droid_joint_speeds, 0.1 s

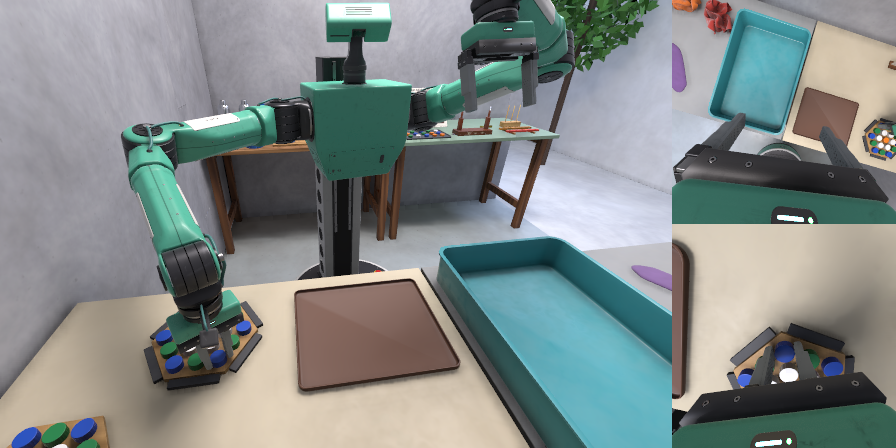R joints 93 58 -109 76 -84 75 -4, 649 -491 811, -1 1 -100, 36 -93 -1, 30. L joints 117 21 -80 86 93 -102 63, 622 57 1229, 38 1 -92, -4 -100 -3, 110. Torso joints 553. Base. Camera 1081 -391 1313, -83 26 -50, 30 95 -1

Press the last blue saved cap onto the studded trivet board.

[0.00, -0.01, 0.00, 0.00, 0.00, 0.00, 0.01, 1.00, 0.00, 0.00, 0.00, 0.00, 0.00, 0.00, 0.00, 0.00, 0.002, 0.000, 0.000, 0.00]
